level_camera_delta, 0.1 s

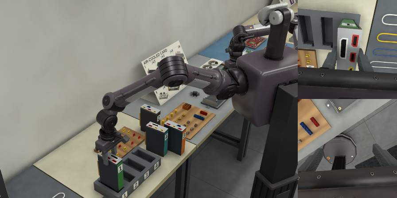R 481 982 1775, 0 100 0, 91 0 42, 110. L -163 1020 1138, 0 100 0, -60 0 -80, 40. Base. Camera 1221, 0 53 85, 100 0 0

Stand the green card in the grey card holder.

R500500500500500500500 L499501500500500500490 B500500500
